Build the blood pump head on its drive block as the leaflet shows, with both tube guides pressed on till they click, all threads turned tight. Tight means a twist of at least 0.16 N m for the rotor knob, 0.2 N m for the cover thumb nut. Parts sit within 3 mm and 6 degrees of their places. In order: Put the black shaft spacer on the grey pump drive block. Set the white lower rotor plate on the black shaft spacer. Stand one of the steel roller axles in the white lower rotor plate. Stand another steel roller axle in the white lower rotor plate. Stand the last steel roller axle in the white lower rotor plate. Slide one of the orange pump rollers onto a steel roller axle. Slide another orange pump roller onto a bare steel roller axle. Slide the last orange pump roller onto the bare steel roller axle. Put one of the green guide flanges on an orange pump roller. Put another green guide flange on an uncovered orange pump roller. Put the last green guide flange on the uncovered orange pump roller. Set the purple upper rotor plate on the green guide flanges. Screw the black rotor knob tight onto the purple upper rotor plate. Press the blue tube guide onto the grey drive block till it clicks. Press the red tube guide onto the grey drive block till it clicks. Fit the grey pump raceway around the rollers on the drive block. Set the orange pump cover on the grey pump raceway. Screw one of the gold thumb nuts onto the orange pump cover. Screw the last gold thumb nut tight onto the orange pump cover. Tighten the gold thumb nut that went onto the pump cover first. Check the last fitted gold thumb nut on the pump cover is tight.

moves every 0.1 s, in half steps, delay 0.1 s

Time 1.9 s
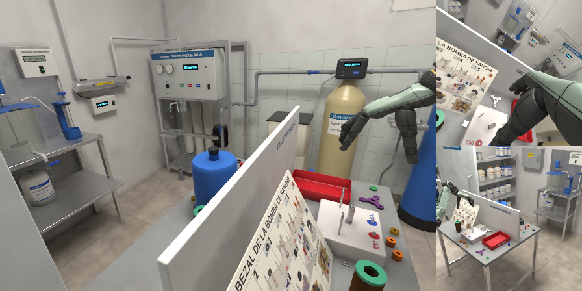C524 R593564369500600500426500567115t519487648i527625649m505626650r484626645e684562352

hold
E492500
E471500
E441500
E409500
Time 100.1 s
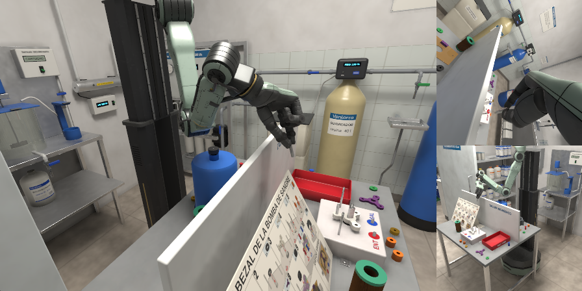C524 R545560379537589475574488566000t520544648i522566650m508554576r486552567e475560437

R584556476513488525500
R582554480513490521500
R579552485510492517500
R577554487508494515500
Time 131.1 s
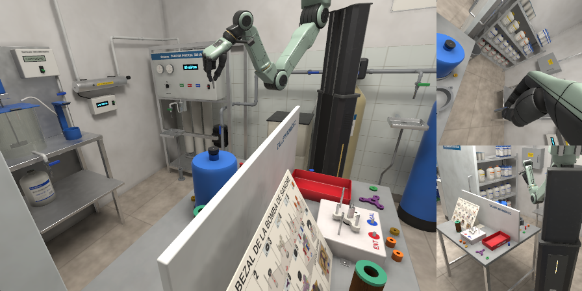C524 R493528499481593530415500447000t520546648i522567650m508554575r486552568e574537537

B499499569
B500499569
B501499568
B501499568
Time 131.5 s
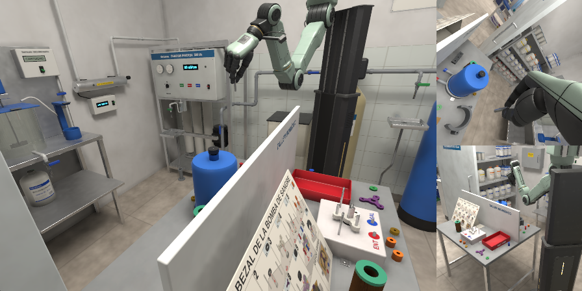C524 R516528466475593526429500430000t520546648i522567650m508554575r486552568e585537521

B500499567
B500499566
B500499563
B500499561
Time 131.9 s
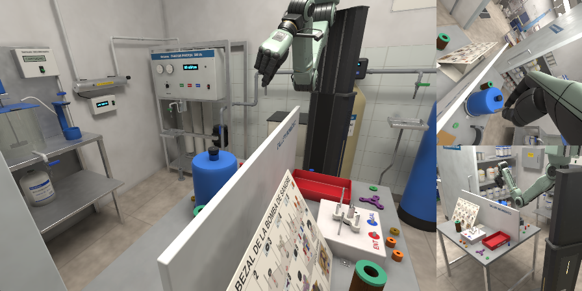C524 R543528440470593520445500417000t520546648i522567650m508554575r486552568e599537508

B500499559
B501499556
B501498553
B501498550
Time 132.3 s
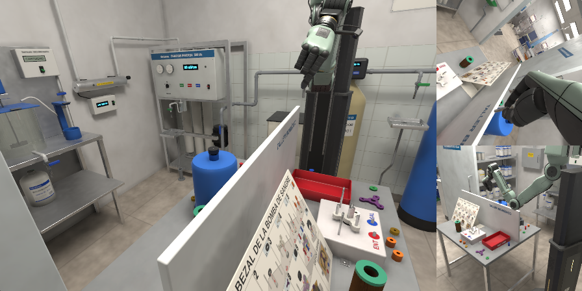C524 R569528423467593514461500408000t520546648i522567650m508554575r486552568e613537500

B501499546
B501499541
B501499538
R496500501 B501499534
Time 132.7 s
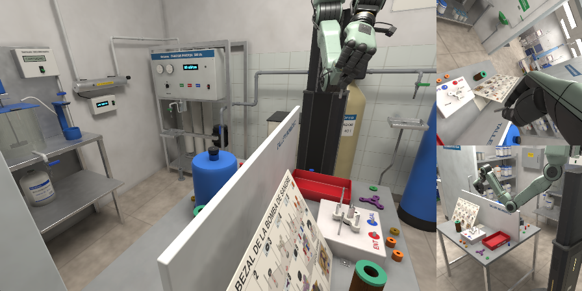C524 R593528413465593509474500403000t520546648i522567650m508554575r486552568e626537495

B501499529
B500499524
B500499520
B501499514
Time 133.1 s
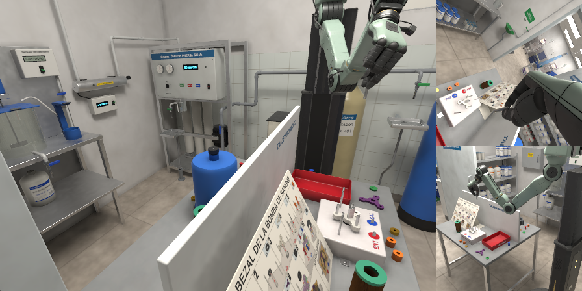C524 R608528408464593506483500402000t520546648i522567650m508554575r486552568e634537493

R496500501i502487495 B501499509
B500499506
R498500500 B505499503
B518499504
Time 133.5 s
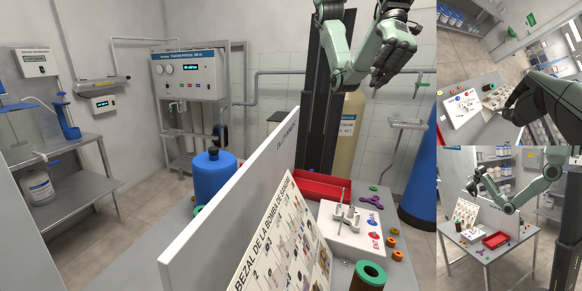C524 R611528407464593505485500401000t520545648i522567650m508554575r486552568e636537492

B532499512
B540500522
B541500523
R503504493 B534500520
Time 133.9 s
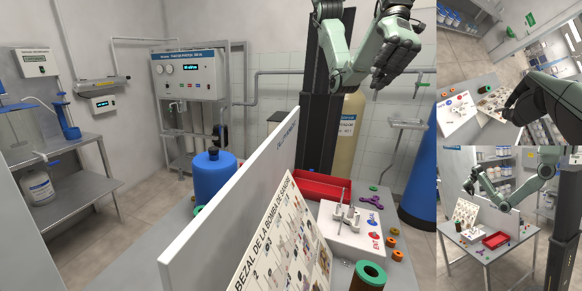C524 R605528395465593505486500401000t520545648i522566650m508554575r486552568e630537482

R505496505 B520500516
R506490515
hold
hold
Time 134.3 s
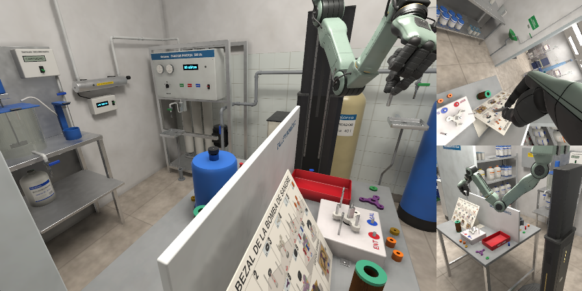C524 R608528387464593504490500401000t520545648i522566650m508554575r486552568e629537473

hold
hold
hold
hold
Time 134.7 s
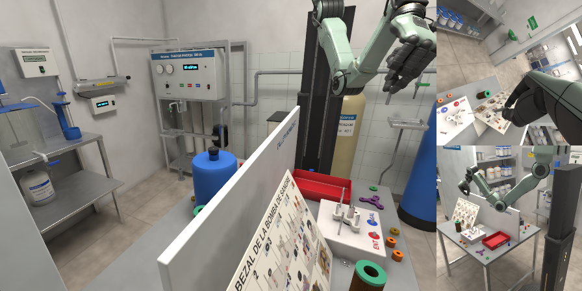C524 R607528387464593504489500401000t520545648i522566650m508554575r486552568e629537473

hold
hold
hold
R496520497
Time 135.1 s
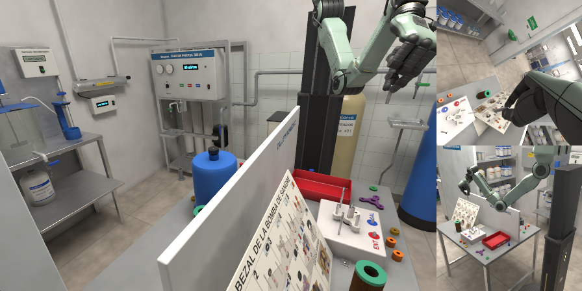C524 R607528388464593504489500401000t520545648i522566650m508554575r486552568e629537473

R498540500
R499556504
R499568504
R498582502
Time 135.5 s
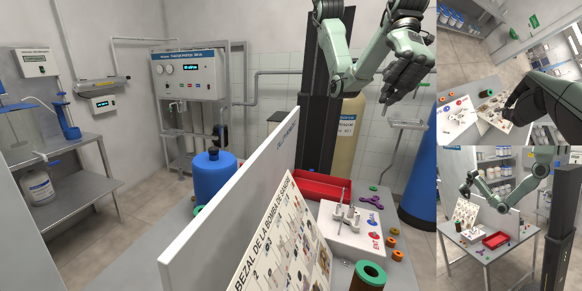C524 R607538388464593504489500401000t520545648i522566650m508554575r486552568e629541477

R496592500
R496596500
R496594502
R497594504498502500500
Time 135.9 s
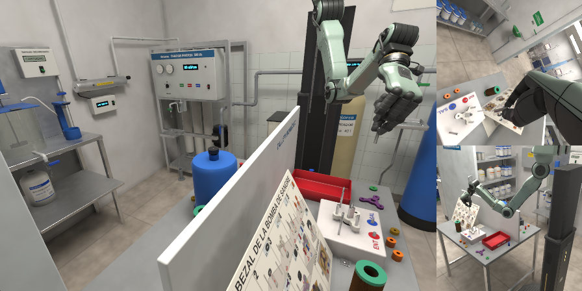C524 R606558388464593504489500401000t520545648i522566650m508554575r486552568e629549487

R496592502
R496582502
R496572502
R498556502
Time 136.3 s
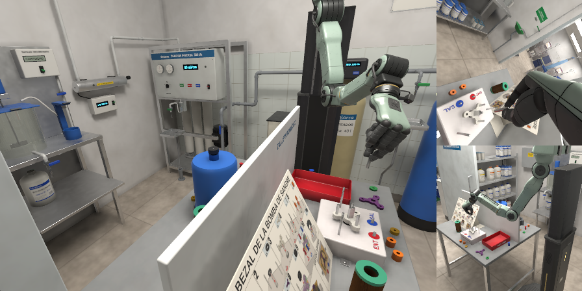C524 R605578388464593504488500401000t520545648i522566650m508554575r486552568e629554496

R500540502
R500520500
hold
hold
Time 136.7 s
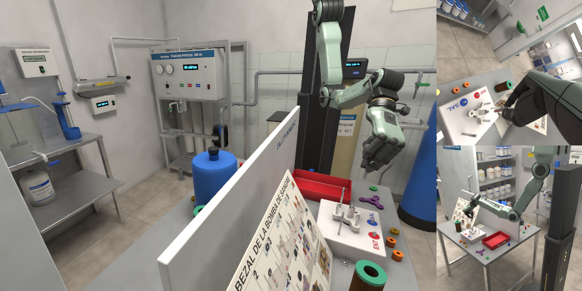C524 R605585389464593504488500401000t520545648i522566650m508554575r486552568e629556499

hold
R500504502
R500514502e500514500
R500526500e500530498
R500540500e500540498
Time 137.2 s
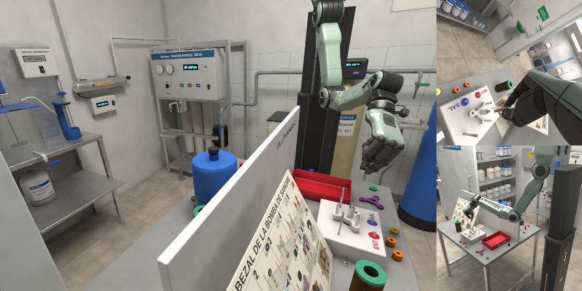C524 R605588389464593504488499401000t520545648i522566650m508554575r486552568e629557499

R500550498e500542502
R500552500e500542502
R500542500e500540500
R500536502e500540500
